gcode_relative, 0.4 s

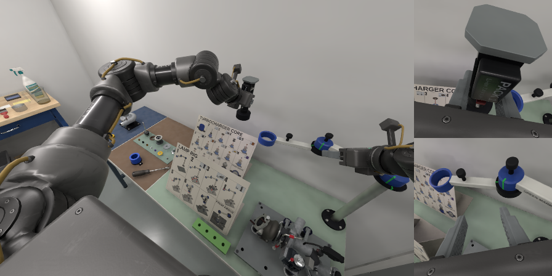R 625 -165 455, 64 39 -66, 52 -86 0, 50. L 708 176 523, 84 -19 -50, -22 -98 0, 32. Base. Camera 125 40 825, 65 36 -67, 49 -87 0

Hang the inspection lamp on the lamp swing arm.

T1 G91 G1 X16.9 Y19.0 Z20.2 A1.8 B-3.9 C5.3 S50.3
T2 G91 G1 X14.9 Y-66.8 Z-19.6 A0.0 B0.1 C0.5 S0.0
